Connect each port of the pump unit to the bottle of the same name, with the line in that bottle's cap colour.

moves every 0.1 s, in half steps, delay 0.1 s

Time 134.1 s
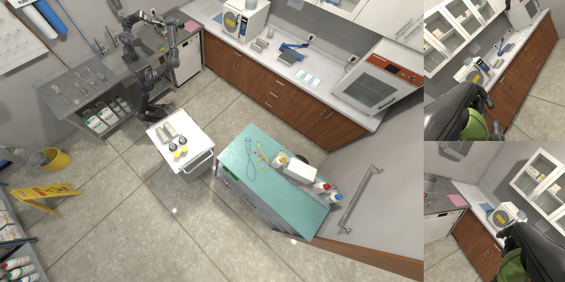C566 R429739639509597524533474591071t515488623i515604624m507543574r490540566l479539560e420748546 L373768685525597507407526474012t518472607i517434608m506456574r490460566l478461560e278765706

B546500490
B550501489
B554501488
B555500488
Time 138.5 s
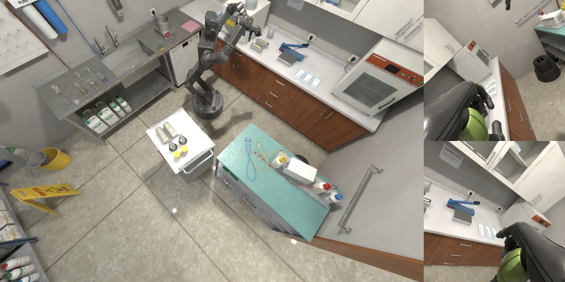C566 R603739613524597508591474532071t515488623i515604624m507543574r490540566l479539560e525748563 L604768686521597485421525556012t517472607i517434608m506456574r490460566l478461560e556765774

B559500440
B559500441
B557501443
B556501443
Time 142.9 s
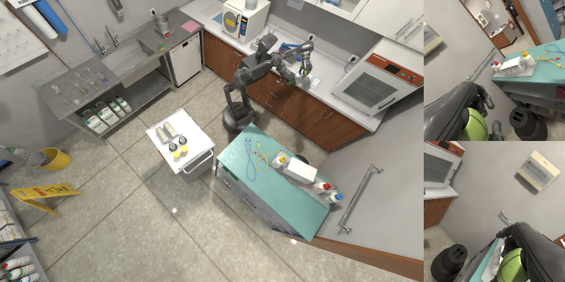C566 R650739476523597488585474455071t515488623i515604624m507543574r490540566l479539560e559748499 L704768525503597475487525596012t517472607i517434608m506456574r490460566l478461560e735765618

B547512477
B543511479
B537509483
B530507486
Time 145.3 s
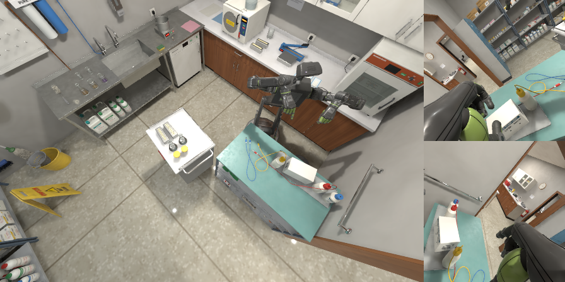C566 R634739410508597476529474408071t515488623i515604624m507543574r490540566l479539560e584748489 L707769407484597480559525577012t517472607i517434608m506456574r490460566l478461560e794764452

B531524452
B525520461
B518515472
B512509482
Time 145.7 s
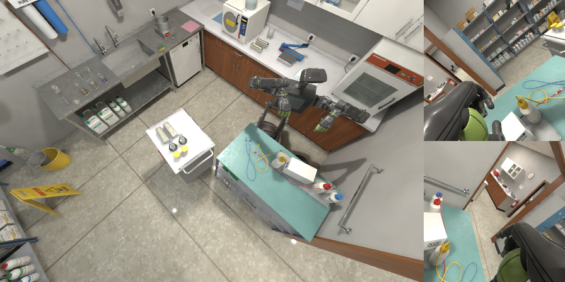C566 R626739405504597475516474405071t515488623i515604624m507543574r490540566l479539560e587748490 L697769392482597482569525568012t517472607i517434608m506456574r490460566l478461560e790764421

B505504492
hold
hold
hold
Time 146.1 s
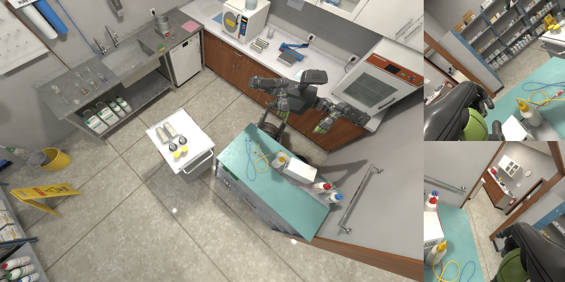C566 R624739405504597474514474404071t515488623i515604624m507543574r490540566l479539560e588748490 L695768390482597483570525567012t517472607i517434608m506456574r490460566l478461560e788764414

hold
hold
hold
hold
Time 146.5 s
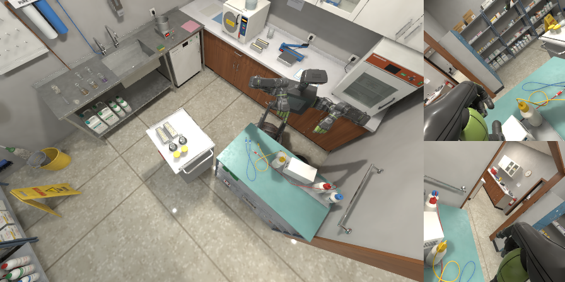C566 R624739404504597475514474404071t515488623i515604624m507543574r490540566l479539560e588748489 L695768390481597483570525567012t517472607i517434608m506456574r490460566l478461560e788765415

hold
hold
R500498502 L500498502
hold
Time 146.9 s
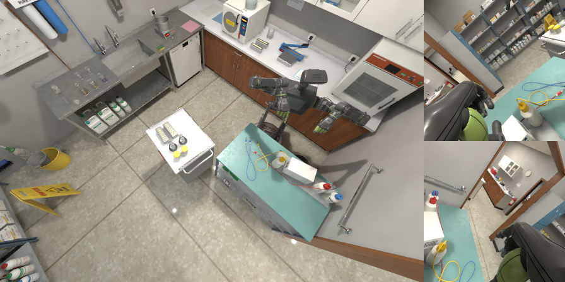C566 R624739404504597474514474404071t515488623i515604624m507543574r490540566l479539560e588748490 L695768390481597482570525567012t517472607i517434608m506456574r490460566l478461560e788765414

hold
hold
hold
hold
hold
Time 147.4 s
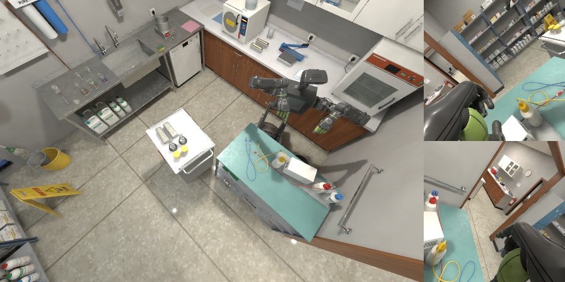C566 R624739404504597475514474404071t515488623i515604624m507543574r490540566l479539560e588748489 L695769390481597483570525567012t517472607i517434608m506456574r490460566l478461560e788765414

hold
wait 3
L492508505502502500500
L479520506504506500500
L461538509506510499500
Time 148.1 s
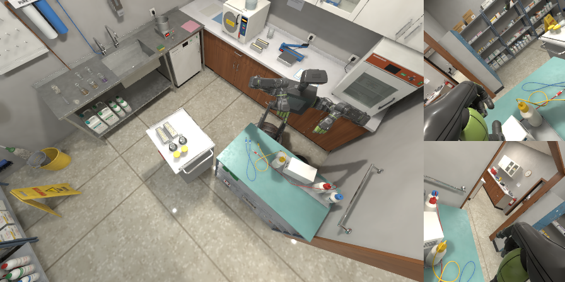C566 R624739404504597474514474404071t515488623i515604624m507543574r490540566l479539560e588748489 L695769390481597483570525566012t517472607i517434608m506456574r490460566l478461560e788765414

L445556511510514497500
L435568513512516497500
L431572512512518499500
L429572514514520499500e454522470
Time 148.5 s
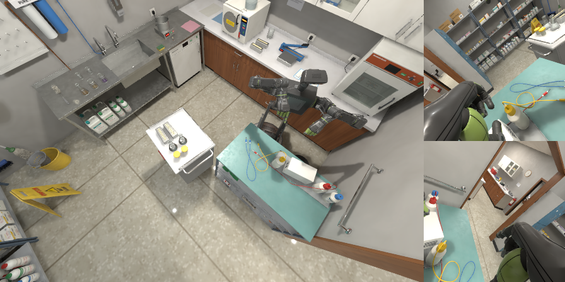C566 R624739404504597475514474404071t515488623i515604624m507543574r490540566l479539560e589748489 L683781392482598492577519561012t517472607i517434608m506456574r490460566l478461560e781768409

L429574514514520499500e450522472
L429574514512518499500
R502498504 L429574514512518499500
L429572514514518499500
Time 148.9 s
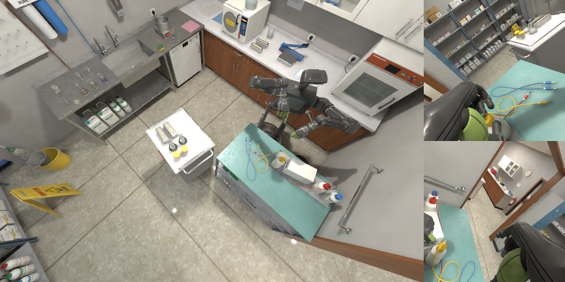C566 R624739404504597475514474404071t515488623i515604624m507543574r490540566l479539560e589748489 L667798395483598505585512551012t517472607i517434608m506456574r490460566l478461560e770773402

L429574514514518499500
L429574514512518499500
L429572514512518499500e429542486
L429574514514518499500e429546490
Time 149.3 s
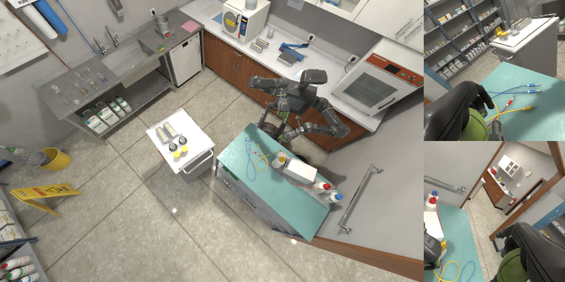C566 R624739404504597475514474404071t515488623i515604624m507543574r490540566l479539560e588748489 L651815398486597518592506539012t517472607i517434608m506456574r490460566l478461560e755782397

L429572512512518499500e424550496
L431576510512518499500e420556501
L437580511512518499500e425560506
L445584509510514501500
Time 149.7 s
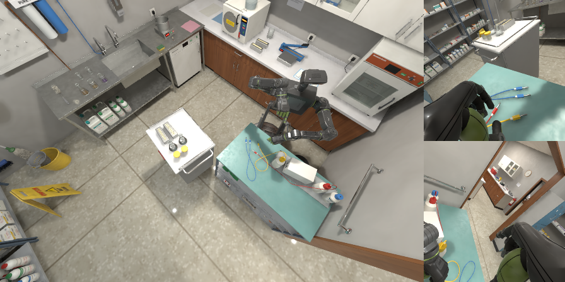C566 R624740404504597475514474404071t515488623i515604624m507543574r490540566l479539560e588748490 L635832400491595529597501526012t517472607i517434608m506456574r490460566l478461560e738793396

L457590506506508500500
L474590502
L484582499
L492558499
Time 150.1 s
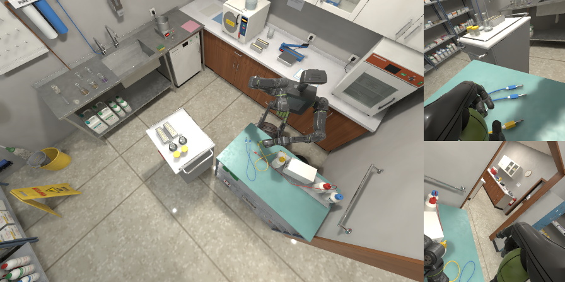C566 R624739404504597474514474404071t515488623i515604624m507543574r490540566l479539560e589748490 L624852402494593535598499518012t517472607i517434608m506456574r490460566l478461560e726806399

L496534500
L502514500
hold
hold
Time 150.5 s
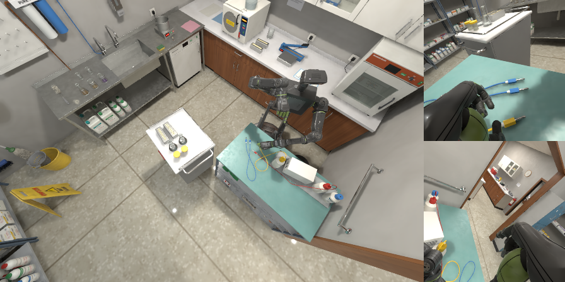C566 R624739404504597474514474404071t515488623i515604624m507543574r490540566l479539560e589748490 L623862401494593535598500519012t517472607i517434608m506456574r490460566l478461560e724812400

L502496500
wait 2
L502506502500502500500
L502518504e494506503
L502536504502504500500
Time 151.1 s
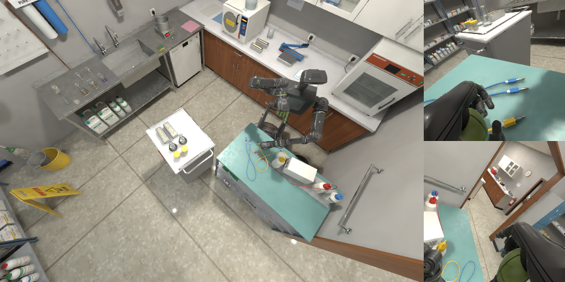C566 R624739404504597474514474404071t515488623i515604624m507543574r490540566l479539560e589748489 L623863401494594535598500518012t517472607i517434608m506456574r490460566l478461560e724812400

L500552504500506502500
L500556506500506502500
L501548506500506500500
L502534504
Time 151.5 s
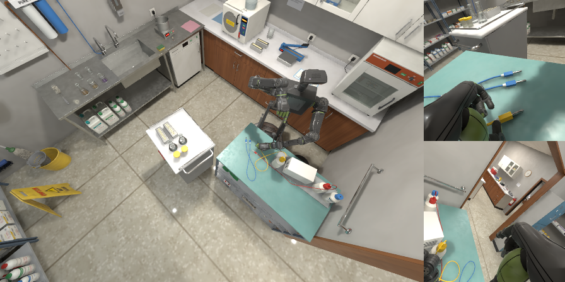C566 R624739404504597474514474404071t515488623i515604624m507543574r490540566l479539560e588748490 L622873402495593536599500515012t517472607i517434608m506456574r490460566l478461560e722818403

L502522502
L502514500
L502510500
L502508502
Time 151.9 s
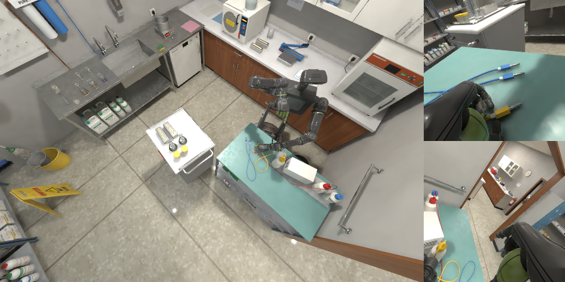C566 R624739404504597474514474404071t515488623i515604624m507543574r490540566l479539560e588748490 L622880402495593536599500513012t517472607i517434608m506456574r490460566l478461560e721822404

L502504502
Lt500499500
hold
hold
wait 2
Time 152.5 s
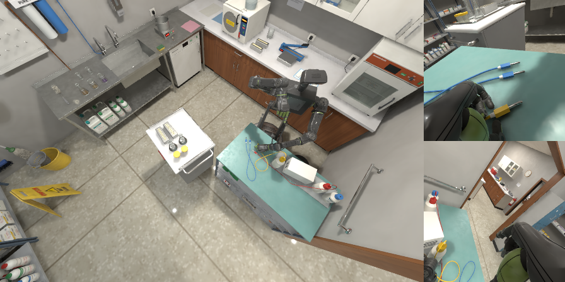C566 R624739404504597474514474404071t515488623i515604624m507543574r490540566l479539560e588748489 L622881402495593536599500513012t518472606i517434608m506456574r490460566l478461560e720823405

L504498502t500495500i501505500
L504496502
Li501505500
Li500505500
Lt500499500i500505500
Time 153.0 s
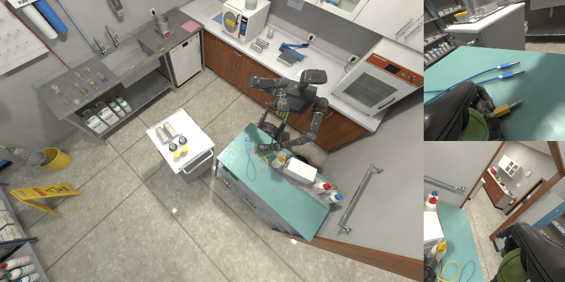C566 R624739404504597475514474404071t515488623i515604624m507543574r490540566l479539560e588748489 L622881402496593536599500513005t518468606i518439608m506456574r490460566l478461560e720823405

L502496502t500502500i500501500
Lt500498499i501503499m500500499r500500499l501500499
Lm500500497r500500497l501500497
hold
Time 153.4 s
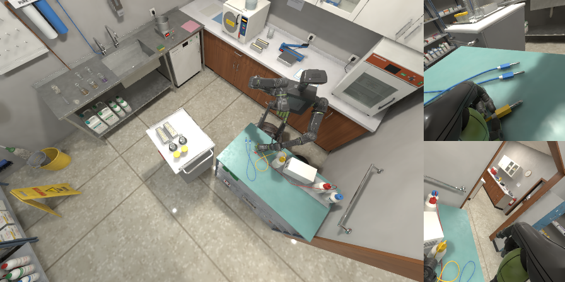C566 R624739404504597474514474404071t515488623i515604624m507543574r490540566l479539560e588748490 L622880402495593536599500513004t518468606i519442608m506456574r490460566l479461559e720823405

Lt500497499i500503499m500500497r500500497l500500497
L504496500m500500497r500500497
L506496500m500500497l500499498
Lt500497499i500502499m500500497r500499498
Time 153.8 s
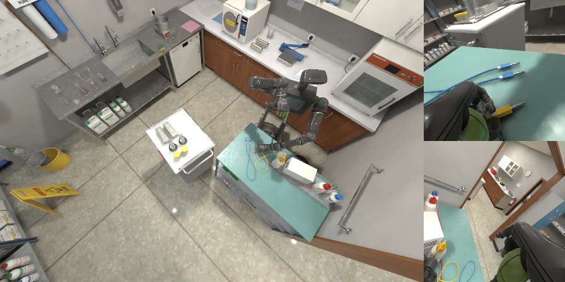C566 R624739404504597474514474404071t515488623i515604624m507543574r490540566l479539560e588748490 L622880402495593536599500513000t518466606i519445607m506456570r491460562l479461556e720823405

Ll500499499
Li500503499
Lr499499499
Ll500500499
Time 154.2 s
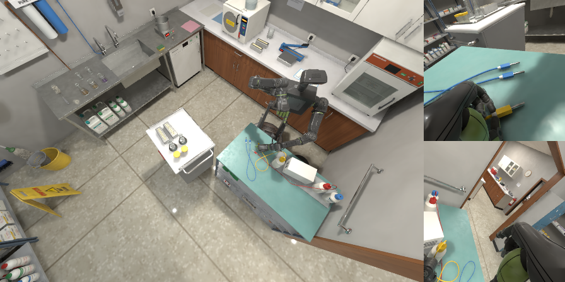C566 R624739404504597474514474404071t515488623i515604624m507543574r490540566l479539560e588748490 L623880402495593536599500513000t518465606i519445607m507456567r491459560l479460554e721823404

hold
hold
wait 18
R510502501 L502490500
R516510501500498502500 L504482500t501495498i501505498
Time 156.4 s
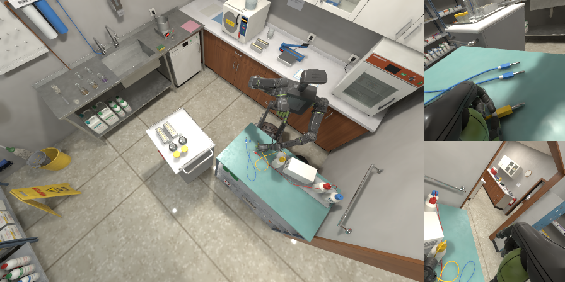C566 R624739404504597474514474404071t515488623i515604624m507543574r490540566l479539560e588748490 L623880402495593536599500513000t518465606i519445608m507456567r490459560l478460554e721823404

R524522502500496504500 L506466502t500493497i501506497m500499498r500499498l500499499e507478491
R534530501498494504500 L512452503500498500500l500499498e515470485
R542536499498494504500 L532440505504490498500i501506497m500500497r500499498e538464477
R544538500498494504500 L552436506510480497500t501494497m500500498r500499498e562460473
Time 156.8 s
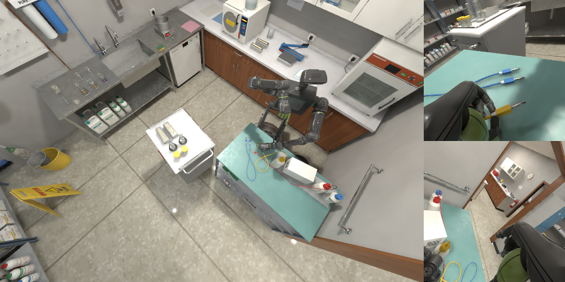C566 R629745404502596474518474405071t515488623i515604624m507543574r490540566l479539560e587749489 L624872403495593536599500515000t517464606i519446608m507455565r490458558l478459552e723818402

R546538500498492504500 L572436508512474495500t501493497i501506497e579454472
R546540500498492504500 L585440511513472493500t501492496i501508496
R544540500498494504500 L591444514513470493500t501490495i502509495
R542540499498494504500 L589446513515468493500t501489494i502510494
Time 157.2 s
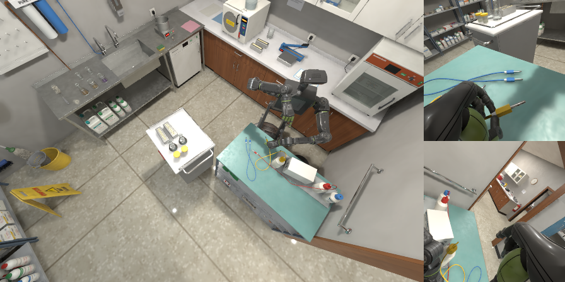C566 R639755403501596472523473407071t515488623i515604624m507543574r490540566l479539560e586751488 L640858404490590542594494534000t518464606i519446608m507455563r490457556l478459551e740808396

R542540499498492504500 L591446512515468491500t501488494i502511493m500500499
R542540499498492504500 L591446512515470491500t502486493i501513492l500499499e590456507
R542540497498494504500 L589446511515470493500
R540542497498494504500 L591446512515468491500
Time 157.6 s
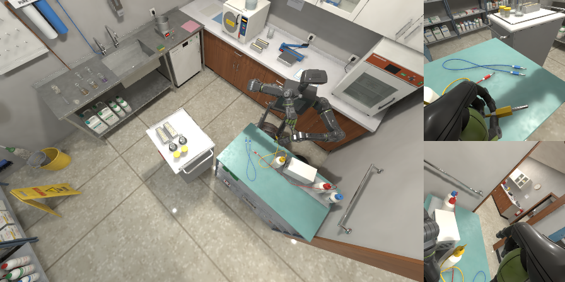C566 R648764403499595470529472409071t515488623i515604624m507543574r490540566l479539560e586753486 L659846407484586548582485555000t517463605i520446607m507455562r490457556l478458551e761799396

R538542497498492504500 L590452505515468491500
R539542495498492504500e509500483 L589462497515468491500
R539544493498494504500 L585472489515466491500
R537544491498494506500 L578480484515466491500
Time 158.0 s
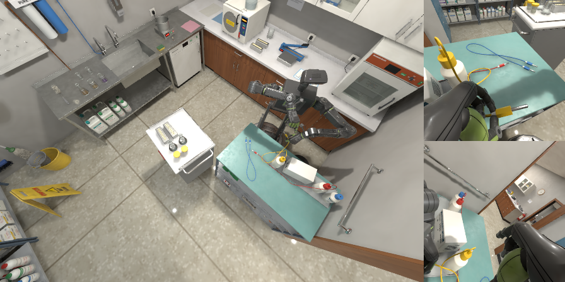C566 R656774401498595469535471411071t515488623i515604624m507543574r490540566l479539560e587754482 L679837408476582552565474571000t517462605i520446608m507455562r490457556l478458551e781793403

R533544491498492506500 L557490485515468493500t503489494i502512493
R533544489498492504500 L537498487515470493500t502490495i501510494
R531546487498492504500 L529500488515468491500t502491496i502509495r500500499
R529544486498492504500 L527502486513468491500t501494498i500506497
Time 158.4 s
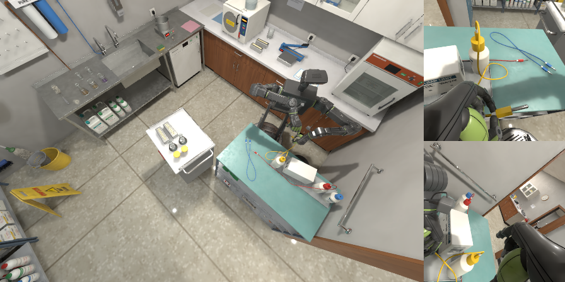C566 R664784398496594467541471413071t515488623i515604624m507543574r490540566l479539560e590755477 L691835405466577554544462581000t517463606i521446608m507455562r490457556l478458551e793793410

R527544486498494504500 L529504486513468491500
R527544484498492504500 L529504486513468491500e519490514
R526546482498492506500 L529504484513468493500t503494497i500507496
R524544480496492506500 L528506482513468493500
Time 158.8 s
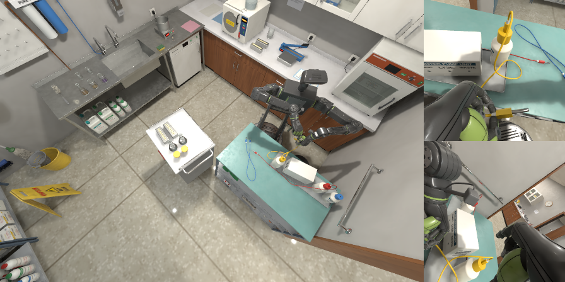C566 R670795394495594466547472416071t515488623i515604624m507543574r490540566l479539560e593758470 L697836401457574552520451585000t515463606i519446608m507455562r490457555l478458550e797791413

R522544478496492504500 L526510482515466491500
R520546476498492504500e517516469 L526512482515466491500
R516544473498492506500 L526512480513468493500
R516544473496492506500 L526512478513468493500
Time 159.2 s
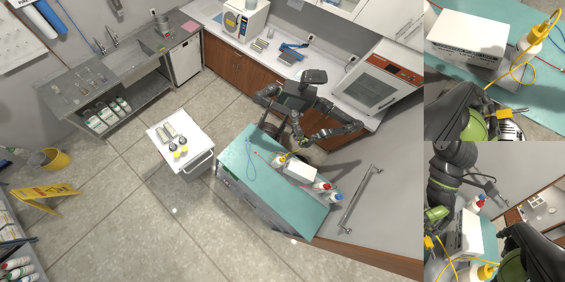C566 R676805388493593463553472420071t515488623i515604624m507543574r490540566l479539560e597762463 L703839396448571548496441581000t515463606i519446608m507455562r490457555l478458550e800791415

R516544473496492504500 L526514478513468491500
R512544471498492504500 L524514478513468491500
R513544469498492504500 L524516478513466493500
R513544469498492504500 L524514478513466493500
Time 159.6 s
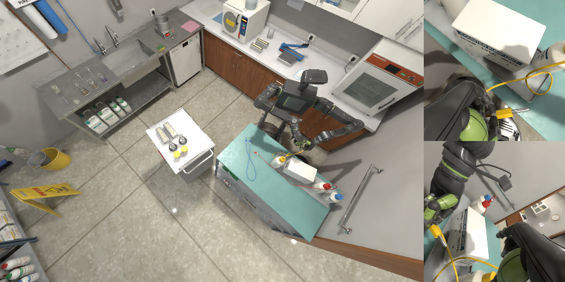C566 R679815381492592461559473424071t515488623i515604624m507543574r490540566l479539560e601767457 L708843391441569542473434570000t516463606i519446608m507455562r490457555l478458550e801792416

R512542471498492504500 L526514478513468493500
R512542471496492504500 L526516478513468493500
R510544471496494504500 L526518478513468491500
R510546471498494504500 L524518478515468491500
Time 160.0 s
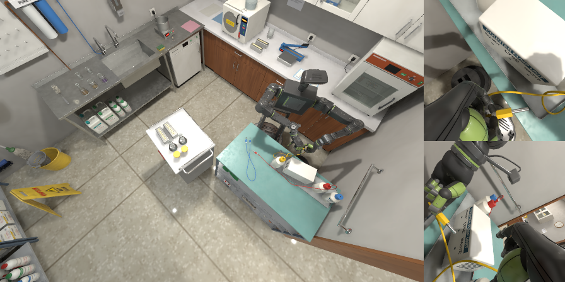C566 R682826374492591459564473428071t515488623i515604624m507543574r490540566l479539560e605774451 L714847385435568533454430554000t516463606i519446608m507455562r490457555l478458550e802793417

R508546473498494504500 L520520478515466493500
R506546476498492504500 L518522481513466493500
R501540482498494504500 L515522485513468493500
R497530488 L513524485511470493500
